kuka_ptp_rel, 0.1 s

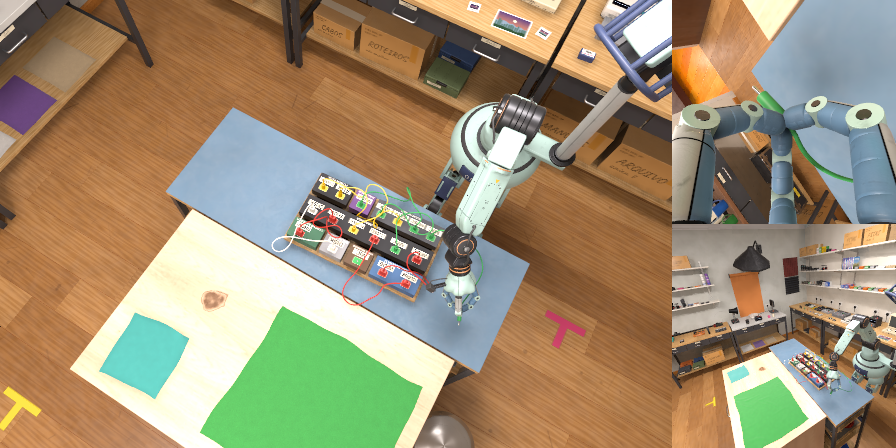R joints -4 24 101 -123 -28 -60, 589 140 120, 43 43 -79, -83 -15 -54, 1, tips 0 -7 130, 9 3 133, -8 3 133. Torso joints 255. Base. Camera 1089 -24 1626, -34 -18 -92, -51 86 2

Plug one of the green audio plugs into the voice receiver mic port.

PTP_REL {A1 1.30, A2 -0.63, A3 -0.44, A4 -1.11, A5 -1.78, A6 4.64}
GRIP(2.3)
SET_index({index_x -1.5, index_y -1.0, index_z -1.0})
SET_middle({middle_x 1.0, middle_y -1.4, middle_z -1.5})
